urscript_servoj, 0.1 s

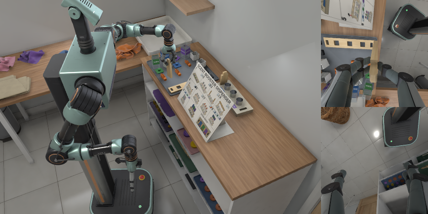R joints -40 8 135 0 -95 -80, 205 -280 91, 1 -11 -99, 9 99 -11, 126, tips 0 -75 146, 12 74 147, -12 74 147. L joints -2 66 113 66 -100 46, 390 453 254, -4 4 -100, -91 -42 2, 8, tips 0 12 145, 12 -13 146, -12 -12 146. Torso joints 881. Base. Camera 409 -1009 1315, -5 71 -71, 100 1 -6
servoj([-0.7015, 0.1386, 2.3584, -0.0060, -1.6568, -1.3947]) # right
rq_move(0) # right
set_thumb([0.000, -0.075, 0.146]) # right
set_index([0.012, 0.074, 0.147]) # right
set_middle([-0.012, 0.074, 0.147]) # right
servoj([-0.0355, 1.1576, 1.9721, 1.1518, -1.7444, 0.8022]) # left
rq_move(239) # left
set_thumb([0.000, 0.012, 0.145]) # left
set_index([0.012, -0.013, 0.146]) # left
set_middle([-0.012, -0.012, 0.146]) # left
set_torso([0.881])
set_base([0.000, 0.000, 0.0000])

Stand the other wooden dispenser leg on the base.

servoj([-0.7029, 0.1418, 2.3586, -0.0033, -1.6555, -1.3923]) # right
servoj([0.0472, 1.0663, 1.9128, 1.0891, -1.8166, 0.7252]) # left
rq_move(255) # left
set_thumb([0.000, -0.009, 0.133]) # left
set_index([0.012, 0.002, 0.139]) # left
set_middle([-0.012, 0.005, 0.138]) # left
set_base([0.000, 0.000, 0.0001])
